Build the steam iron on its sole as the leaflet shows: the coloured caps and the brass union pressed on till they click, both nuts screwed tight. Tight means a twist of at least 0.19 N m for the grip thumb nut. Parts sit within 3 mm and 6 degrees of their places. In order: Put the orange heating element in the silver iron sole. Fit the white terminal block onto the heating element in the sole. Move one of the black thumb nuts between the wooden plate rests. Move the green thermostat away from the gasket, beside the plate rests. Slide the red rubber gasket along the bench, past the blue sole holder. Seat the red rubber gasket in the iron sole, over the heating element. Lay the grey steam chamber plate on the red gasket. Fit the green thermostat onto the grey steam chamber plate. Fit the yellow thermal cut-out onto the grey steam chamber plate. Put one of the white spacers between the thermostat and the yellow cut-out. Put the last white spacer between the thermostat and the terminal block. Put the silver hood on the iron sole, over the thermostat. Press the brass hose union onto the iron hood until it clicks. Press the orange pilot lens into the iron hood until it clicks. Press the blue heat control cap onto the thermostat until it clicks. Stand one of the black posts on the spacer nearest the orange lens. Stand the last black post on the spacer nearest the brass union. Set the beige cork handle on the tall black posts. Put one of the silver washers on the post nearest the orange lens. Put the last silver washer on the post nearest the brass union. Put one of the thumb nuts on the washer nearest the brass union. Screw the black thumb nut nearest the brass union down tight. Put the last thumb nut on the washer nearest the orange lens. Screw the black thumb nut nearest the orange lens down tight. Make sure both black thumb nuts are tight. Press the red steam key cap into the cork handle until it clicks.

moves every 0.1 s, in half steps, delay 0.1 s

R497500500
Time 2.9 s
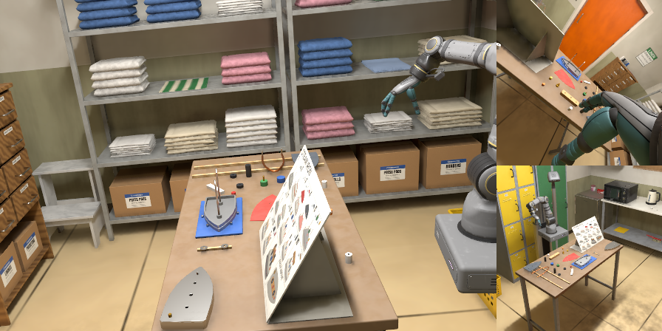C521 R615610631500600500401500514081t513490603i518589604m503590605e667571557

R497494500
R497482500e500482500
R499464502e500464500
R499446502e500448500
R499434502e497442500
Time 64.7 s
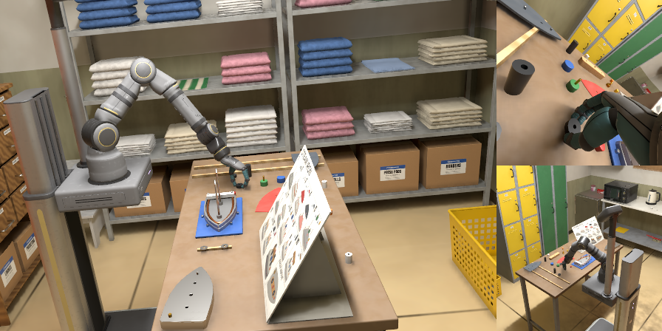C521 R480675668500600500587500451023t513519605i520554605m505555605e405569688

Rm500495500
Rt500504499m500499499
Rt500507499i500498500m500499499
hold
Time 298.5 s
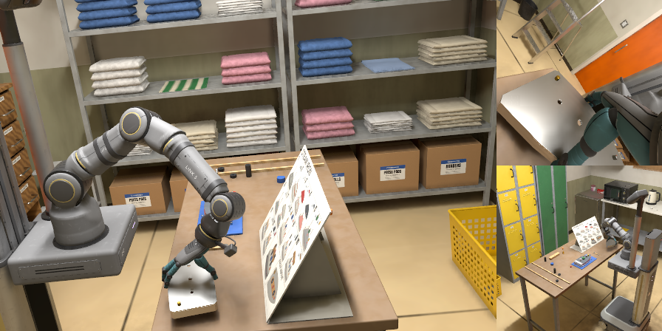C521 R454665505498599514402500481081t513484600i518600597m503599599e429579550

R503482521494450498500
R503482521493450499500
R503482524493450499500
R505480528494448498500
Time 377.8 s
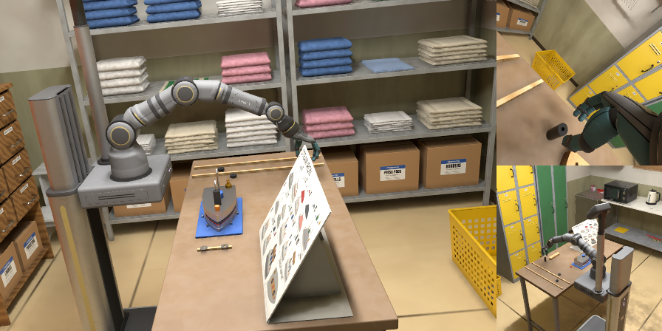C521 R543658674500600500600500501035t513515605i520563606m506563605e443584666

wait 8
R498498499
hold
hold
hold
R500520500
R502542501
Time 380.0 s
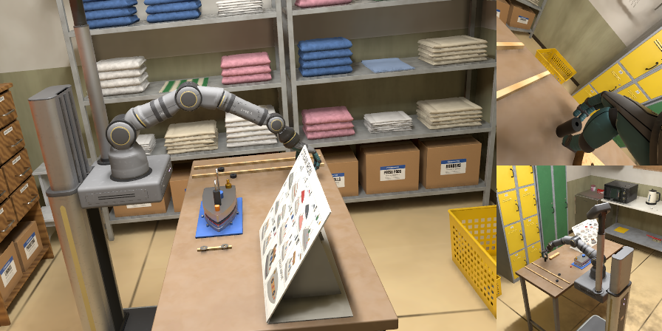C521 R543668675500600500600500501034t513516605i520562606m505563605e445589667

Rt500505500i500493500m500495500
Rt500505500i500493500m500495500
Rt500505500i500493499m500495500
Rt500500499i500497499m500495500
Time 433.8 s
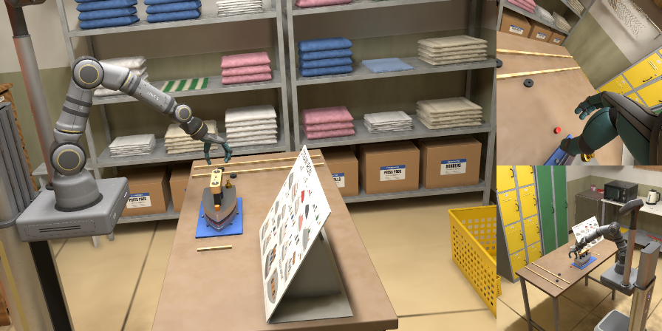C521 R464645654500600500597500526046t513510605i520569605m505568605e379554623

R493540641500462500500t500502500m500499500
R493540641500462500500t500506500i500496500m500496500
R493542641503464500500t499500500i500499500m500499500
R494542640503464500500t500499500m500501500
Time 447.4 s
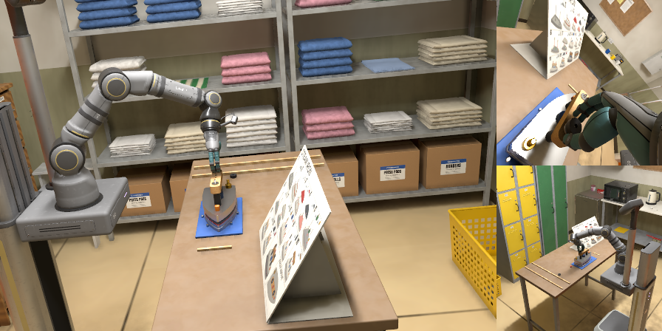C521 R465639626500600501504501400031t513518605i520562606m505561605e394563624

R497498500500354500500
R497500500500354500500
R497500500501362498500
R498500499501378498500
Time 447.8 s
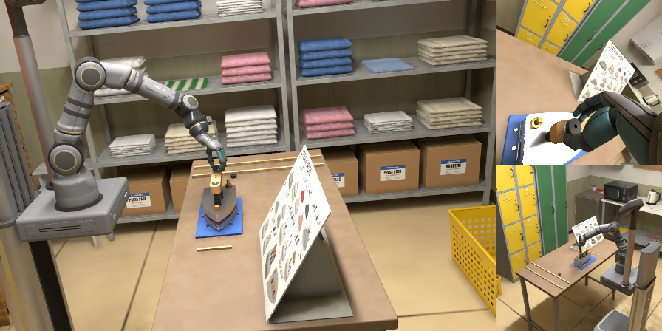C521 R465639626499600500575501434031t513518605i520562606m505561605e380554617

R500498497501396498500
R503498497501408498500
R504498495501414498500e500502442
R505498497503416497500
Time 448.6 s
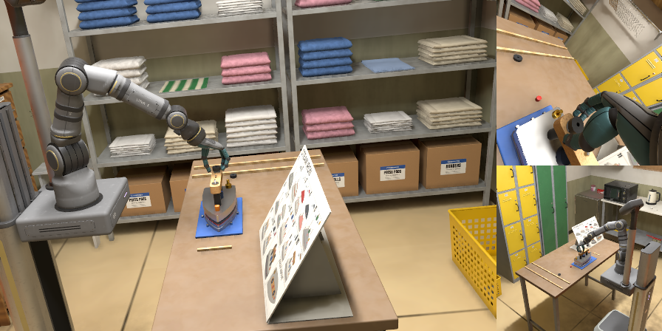C521 R464641626499600498592502538031t513518605i520562606m505561605e376553599

R507488495507360498500
R505490494506356500500
R502496494504356501500
R501500496503354503500
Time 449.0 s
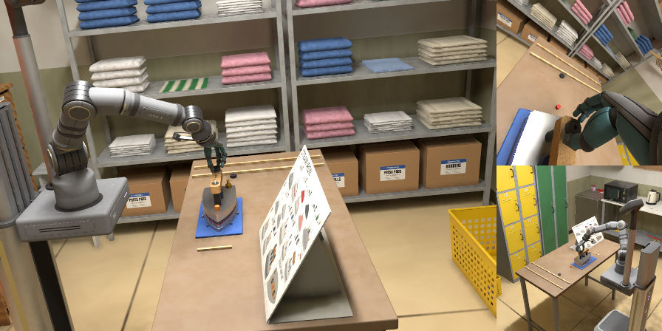C521 R464639627500600498551502586031t513518605i520562606m505561605e386568577

R500502497503354503500i500499500
R500502497502354504500
R500502497502354504500
R498502499499374504500
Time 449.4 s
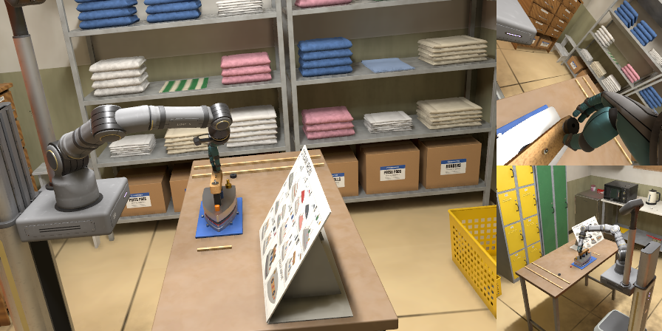C521 R465639626502600499474501597031t513517605i520561606m505561605e402584579

R496504499499406504500
R496502499499444504500
hold
hold
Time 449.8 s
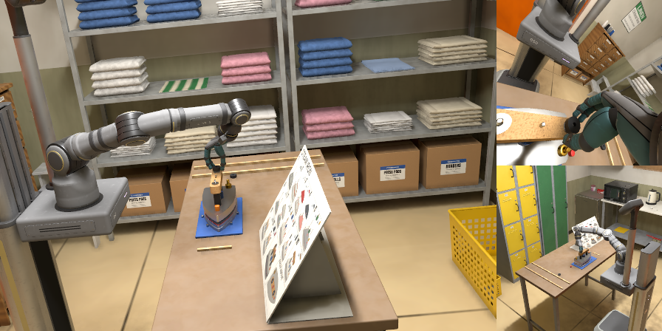C521 R465639626501600500420501561031t513517605i520561606m505561605e412592592

R498500499499496502500
Rt500506500i500494500m500495500
hold
Ri500494500m500495500
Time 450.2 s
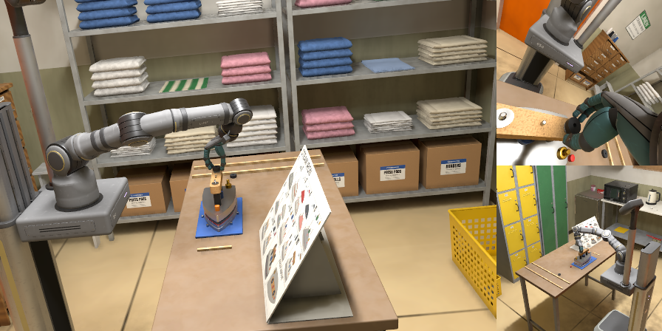C521 R465639626500600500416500554031t513517605i520561606m505561605e413593594

Rt500500499i500494500m500495500
Ri500499500m500495500
Ri500499499m500494500
Rt500504499i499495498m500499499
Rt501510498i499492498m500498498
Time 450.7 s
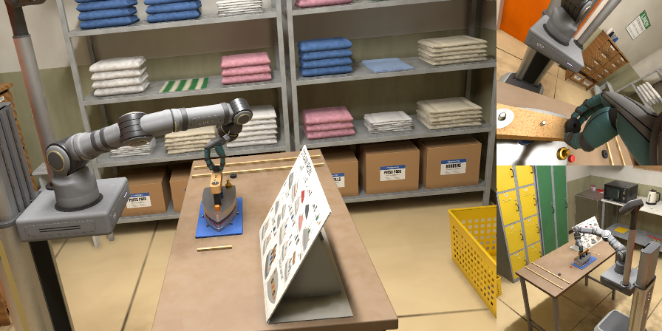C521 R464639626500600500416500554022t513520604i520555606m505553606e413593594

Rt501514497i499491498m500496497
Rt501510498i499493498m500496498
R501498498500524500500
R501498498500568500500
R501498498500610500500e440458404
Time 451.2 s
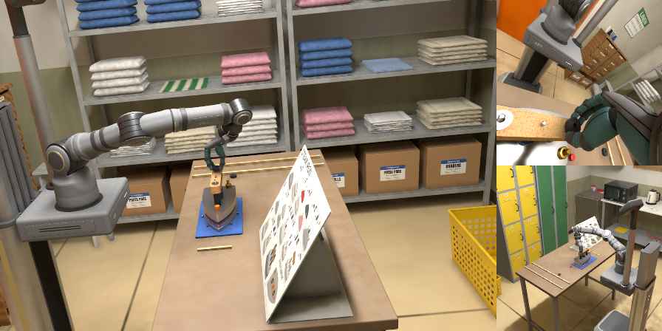C521 R465640626500600500419500559019t512522604i520554606m505554605e413593594

R500498497500636500500t502510498i499492498m500495498
R498498499503646500500t502511498i498491498
R498498499503650500500t502513497i498490498m500494498
R498498499503650500500i498490497
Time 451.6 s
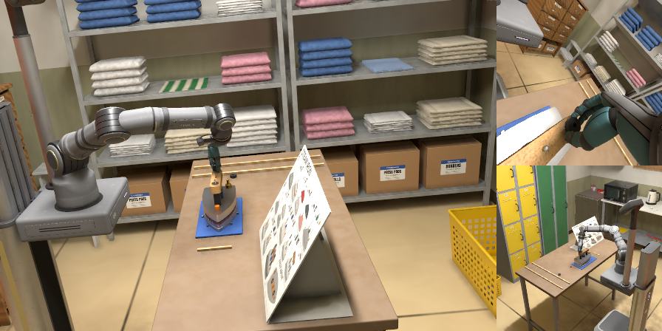C521 R465639626500600499477501597019t512522604i520554606m506554605e402585579

R498498499503650500500
R498500499503650500500
R497500500502650501500
R498502499500640500500
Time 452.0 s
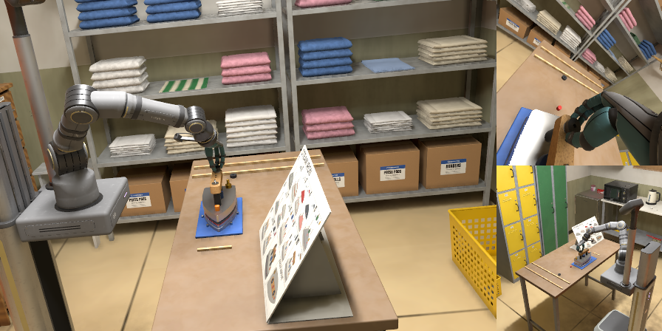C521 R465640626500600499555501583019t511522604i520553606m506553605e385568577

R498502499501622498500t505514497i499492498
R498500499500606497500
R498498499500596497500
R497498500500592497500
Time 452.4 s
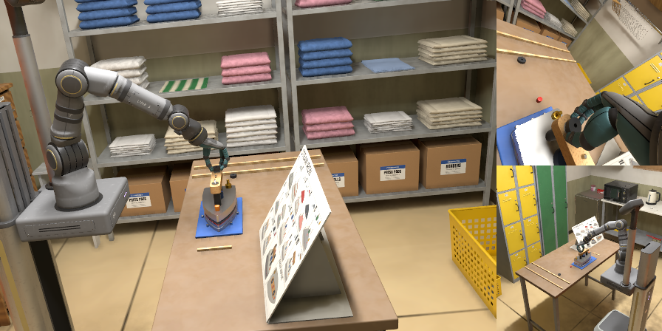C521 R465640626498600499593502537019t511522604i521553606m506553605e376553598

R499498502501590498500
R499498502500592497500
R499498502500606497500
R502498501498624496500e537516537
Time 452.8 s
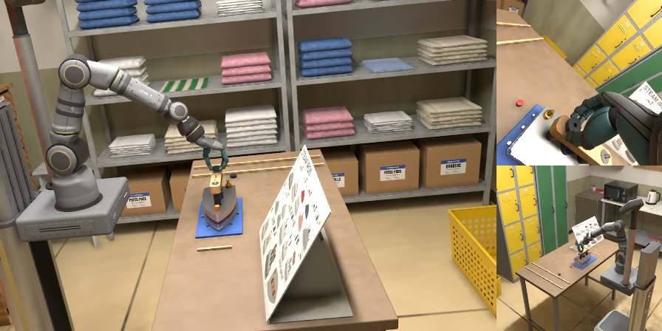C521 R464640626498600501598502482019t512523604i521554606m506554605e374551612

R502498501497638497500t506512496m499493497
R502498501497646497500i497490496
R502498501496650499500
R500498503496650499500
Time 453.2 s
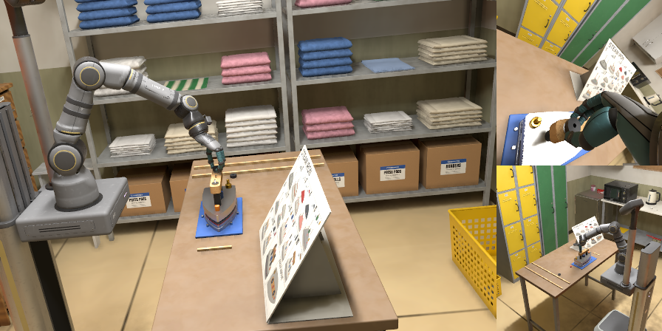C521 R465640626499600501560502420019t513521604i520553606m505553605e381554618

R500498503497650500500i499492498m500496499
R500498503497650500500
R502498504499650502500
R503498503499646502500
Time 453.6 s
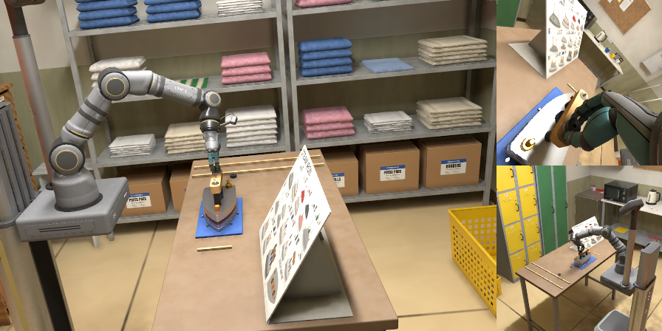C521 R464639626500600501492501400019t513521604i520553606m505553605e395565625

R502498501499612502500
hold
R503498500500530500500
hold
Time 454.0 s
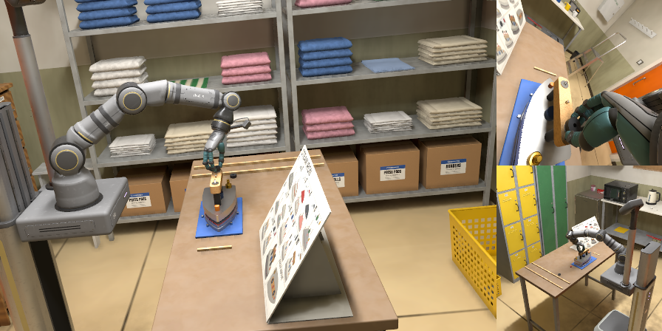C521 R464639626500600500432500427019t513522604i520554606m505553605e406577626

R501498498500504500500
Rt503513497i498490497m500494497
Rt502508498i499494498m500497498
Rt500501500i500499500m500499500
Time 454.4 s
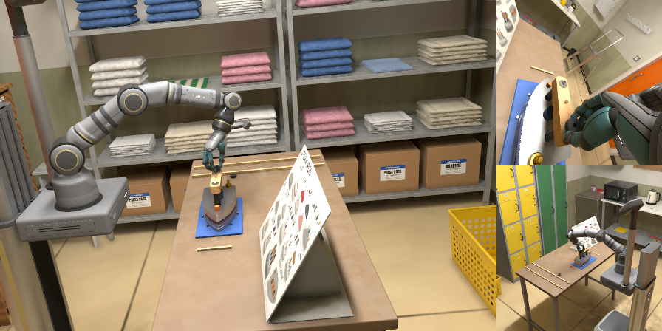C521 R464640626500600500430500429019t513522604i520554606m505553605e407578626

Rt500499500i500501500m500501500
Rt500499500i500501500m500502500
Rt501498500i500502500m500502500
Rt501497500i500502500m500503500
Rt500495500i500507499m500506500
Rt500497500i500505499m500505500
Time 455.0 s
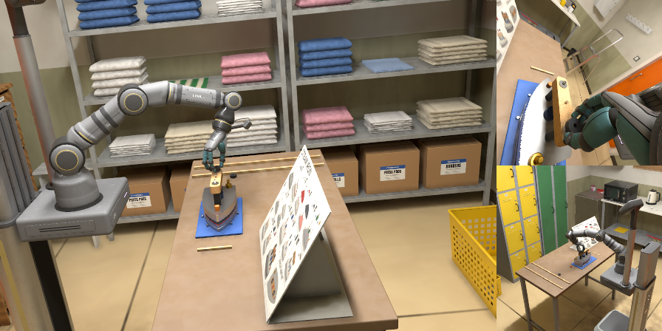C521 R465639626500600500430500429026t514519604i520558606m505557605e407578626

Rt499500500
hold
R501500498500484500500i500499500
R501500498500442500500
R500500500500400500500e447432497
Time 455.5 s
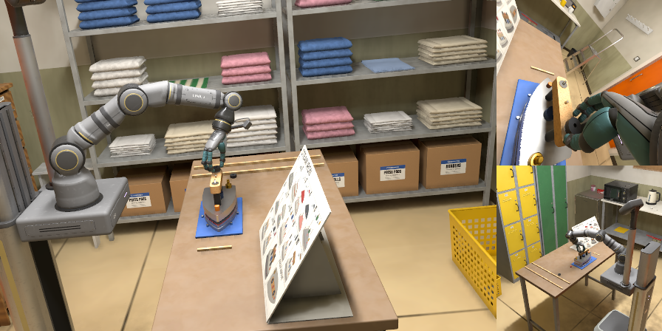C521 R465639626500600500431500428031t513518604i521562605m505562606e407578626

R498498499500372500500
R498498499500358500500
R498498499500354500500
R499498502500354500500
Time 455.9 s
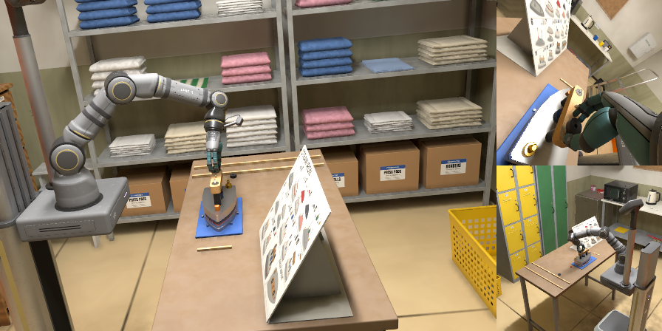C521 R465640626500600500484500401031t513518604i520561605m505562606e397567625

R499498502500354500500
R497498500500354500500
R497500500500354500500
R497500500501362498500
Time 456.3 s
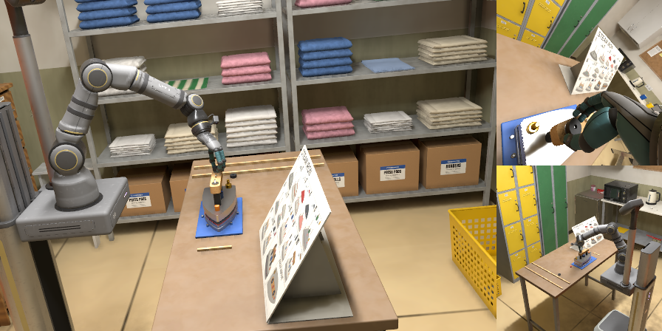C521 R465639626500600500560500420031t513518604i520561605m505562606e383555620

R498500499501378498500
R500498497501396498500
R503498497501408498500
R504498495501414498500
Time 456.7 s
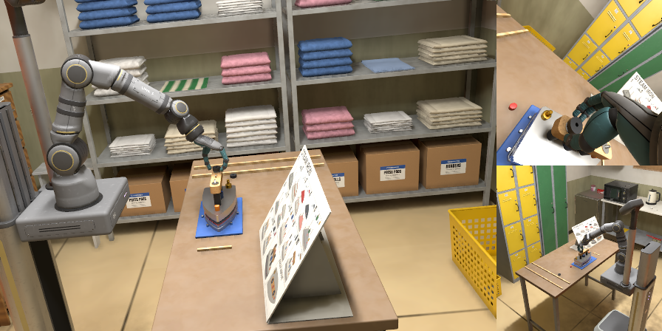C521 R464640626499600500598501479031t513518604i520561605m505562606e374551614

R505498497501416498500e511510423
R505498497501416498500
R506496500504406498500
R506490500506388500500
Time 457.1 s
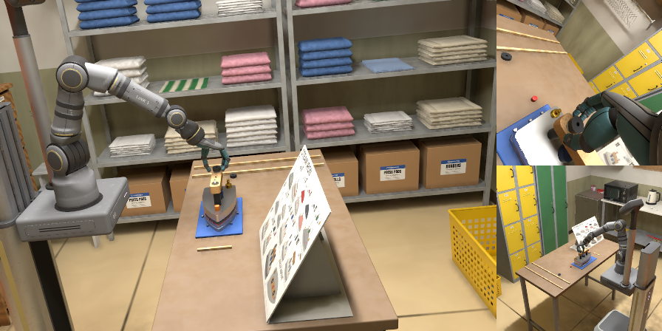C521 R464641626499600498596502526031t513518604i520561605m505562606e375552604

R506488500507370501500
R505486497508360499500
R505490494506356500500
R504496493506354500500
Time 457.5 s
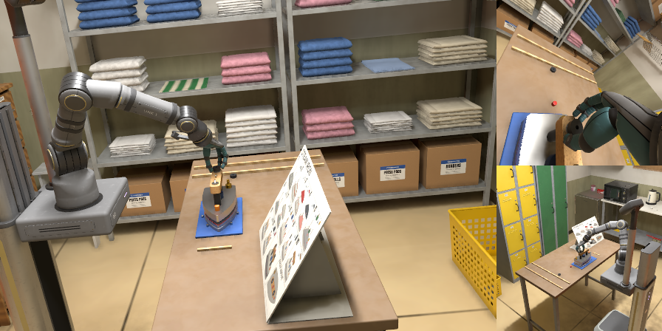C521 R464640627499600497567503574031t513518604i520561605m505562606e383563582

R502500494504354501500
R501502496503354503500
R500504497502354504500
R500504497499354504500
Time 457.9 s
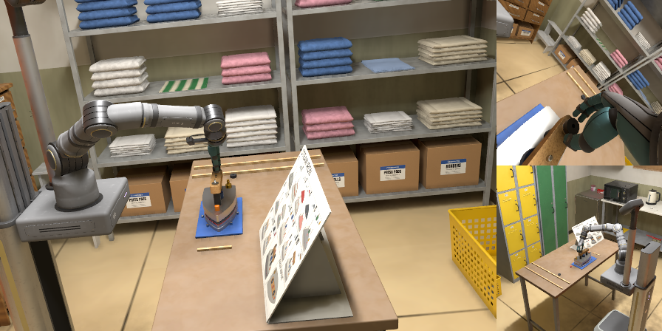C521 R465639626502600499494501600031t513518604i520561605m505562606e398581577

R497504497499374504500
R496502499499408504500
R496500499499444504500
hold
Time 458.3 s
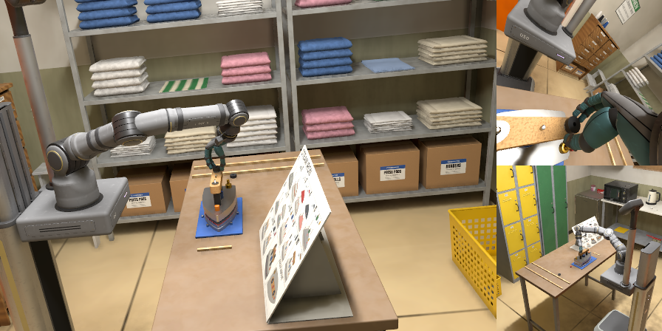C521 R465639626501600500423501564031t513518604i520561605m505562606e411591590

hold
hold
Rt500504500i500495500m500494500
hold
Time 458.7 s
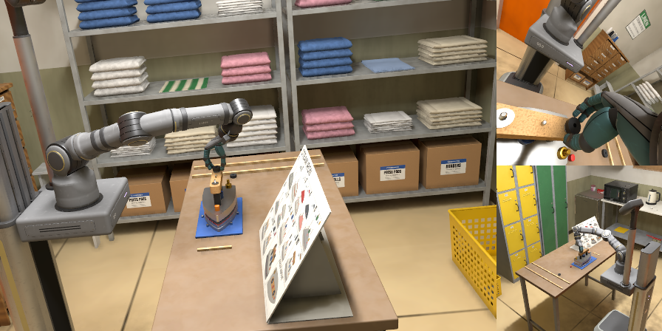C521 R465640626500600500416500554031t513518604i520561605m505562606e413593594

Rt500504500i499495500m500494500
Rt500503500i499495500m500494499
Rt500499500i500499500m500494500
Rt500502499i500498499m500498499
R501500498t501508498i499496498m500497498
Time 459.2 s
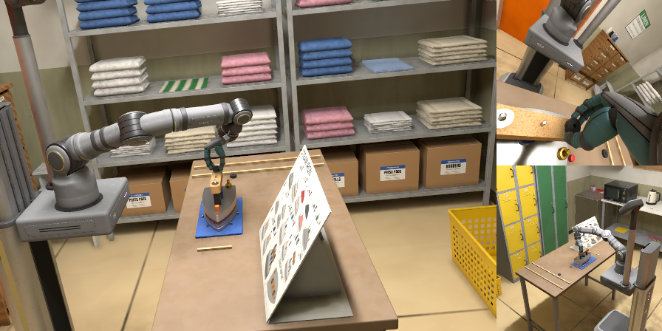C521 R465639626500600500416500554022t513521604i520556606m505554606e413593594

Rt501514497i499493498m500495497
R501500498500524500500t501511498i499495499m500495498
R501500498500566500500i499494499
R498498499500608500500
R498498499500634500500t501510497i499493498m500494498e417438397
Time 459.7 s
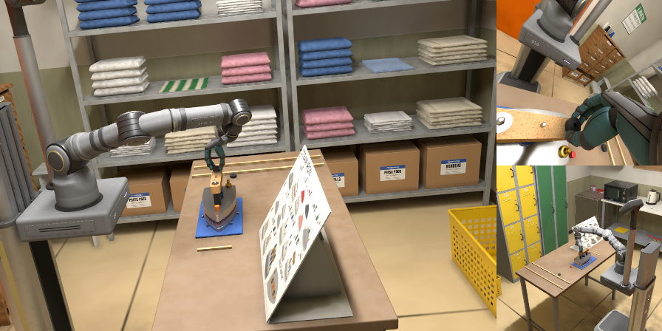C521 R465640626500600500419500559019t513523604i520556605m505554605e412592591

R498498499502646501500t501511497i499492498
R498498499503650500500
R498498499503650500500i499493498
R498500499503650500500
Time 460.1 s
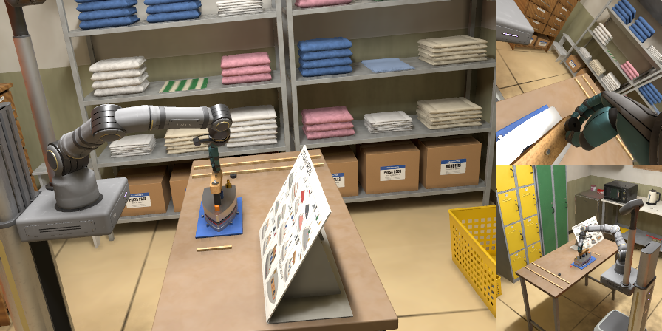C521 R465640626500600499487501599019t512523604i520555605m505554605e398581577

R500500500503650500500
R497502500501650498500
R498502499500640500500t503513497i499495499
R498502499501620498500
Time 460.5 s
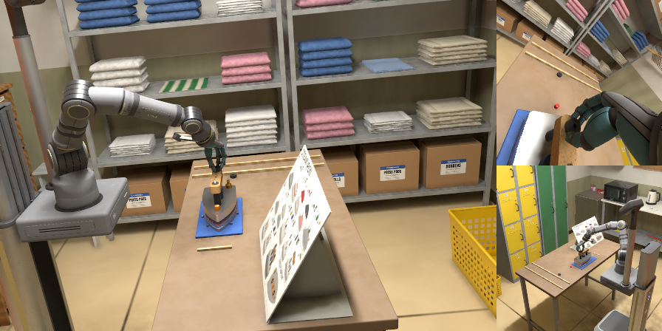C521 R465640626499600499564501577019t511522604i520554605m505554605e382563582

R498500499501602498500
R498500499500592497500
R499498502498588499500t505512497i499494498
R499498502501588498500
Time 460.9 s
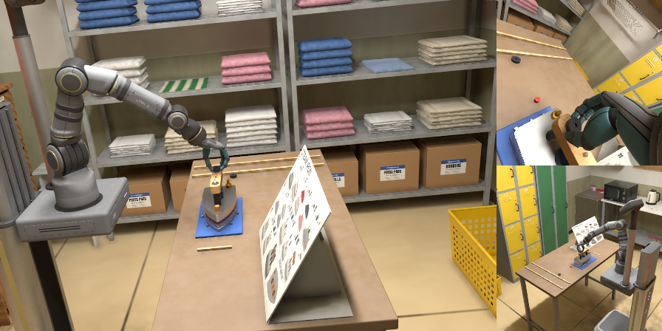C521 R465640626499600500597501525018t511523604i520555605m505554605e375552603

R500498500500590497500
R500498500498604499500
R502498501496622499500
R503498500496638499500
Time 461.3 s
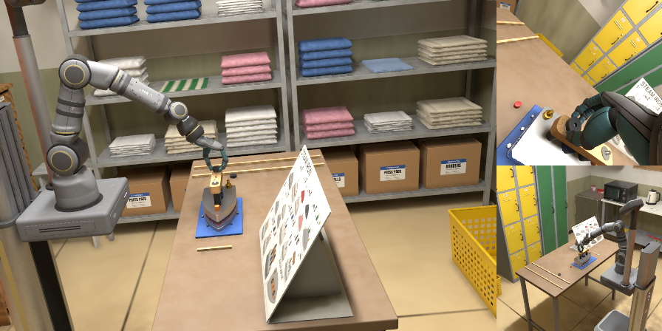C521 R464640626499600502597502476019t512524604i521556605m505555605e374551614

R503498500494646498500e577538542
R503498500496648499500
R502498501496648499500
R502500501497650500500
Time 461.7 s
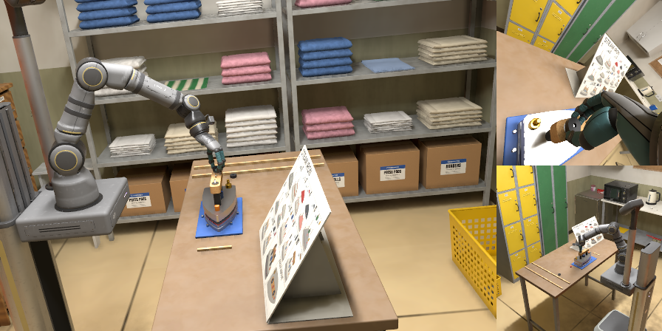C521 R465640626500600501553501415019t512523604i520555605m505554605e384556620

R502500501497650500500
R502500501499650502500
R502500501497646503500t505513497
R500498500497616503500
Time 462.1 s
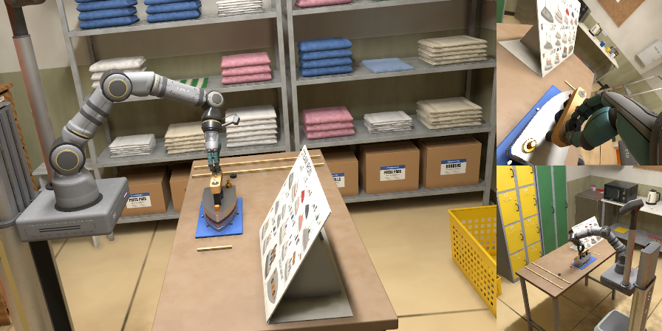C521 R465640626501600501484501401019t512523604i520555605m505554605e398568626

hold
R500498500499532502500
hold
hold
